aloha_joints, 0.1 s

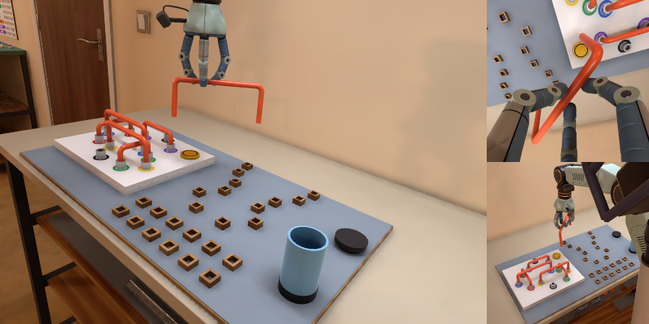R joints -4 25 72 -1 73 -40, 556 33 225, 1 0 -100, 72 69 0, 24, tips 0 -9 146, 21 15 147, -21 15 147. Torso joints 256. Base. Camera 51 -501 362, 72 57 -40, 65 -75 9
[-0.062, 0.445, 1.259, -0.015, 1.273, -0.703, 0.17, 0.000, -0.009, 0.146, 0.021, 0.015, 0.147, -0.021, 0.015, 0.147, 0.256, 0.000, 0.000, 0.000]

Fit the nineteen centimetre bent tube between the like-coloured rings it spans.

[-0.127, 0.383, 1.359, -0.025, 1.236, -0.783, 0.07, 0.000, -0.003, 0.143, 0.021, 0.012, 0.146, -0.021, 0.012, 0.146, 0.256, 0.000, 0.000, 0.000]
